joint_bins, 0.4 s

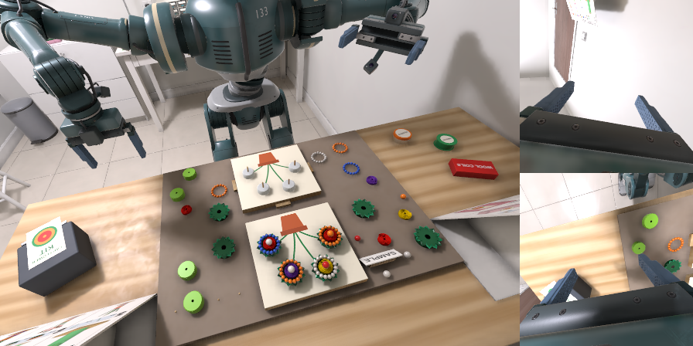R joints -12 111 11 118 -72 80 -149, 356 -382 173, 0 0 -100, 0 100 0, 110. L joints 90 85 -82 129 -5 2 105, 468 191 376, 68 -72 9, 73 68 -9, 110. Torso joints 367. Base. Camera 875 -102 568, -67 9 -74, 23 97 -9

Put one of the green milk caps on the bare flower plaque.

128 128 128 128 128 128 128 255 120 105 141 110 39 224 141 255 128 128 128 128
